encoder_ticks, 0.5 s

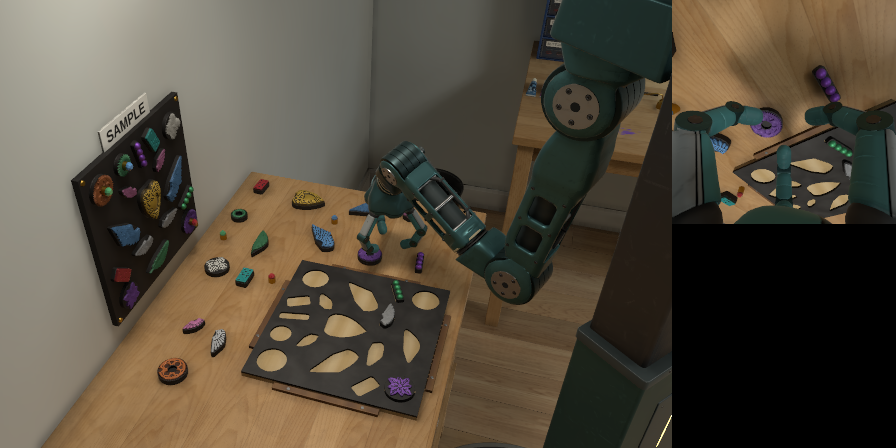R joints -18 2 121 -24 -90 -148, 418 61 46, 0 0 -100, -93 36 0, 53, tips 0 -35 141, 30 17 140, -30 18 141. Torso joints 670. Base. Camera -417 723 906, 67 -43 -61, -54 -84 0
1847,2071,3421,1777,1029,362,53,0,-35,141,30,17,140,-30,18,141,670,0,0,2048

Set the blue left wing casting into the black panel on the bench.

2021,2267,3144,1924,1174,178,54,0,-35,141,30,18,141,-31,18,141,670,0,0,2048
